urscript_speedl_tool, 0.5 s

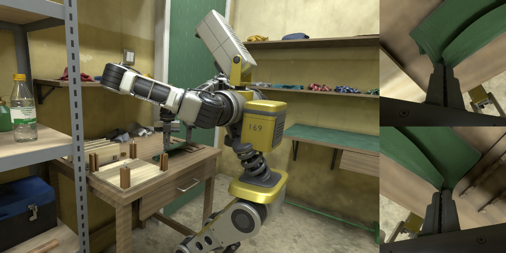R 11 309 1053, 0 100 0, -24 0 97, 2. L -88 307 930, 0 100 0, 100 0 7, 2. Base. Camera 1182, 1 22 98, 100 -6 0

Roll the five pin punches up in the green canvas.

speedl(in_tool([-0.018, -0.021, 0.065, 0.00, 0.00, 0.00]), a=5) # right
rq_move(251) # right
speedl(in_tool([-0.017, 0.022, 0.065, 0.00, 0.00, 0.00]), a=5) # left
rq_move(251) # left
set_base([0.000, 0.000, 0.000])
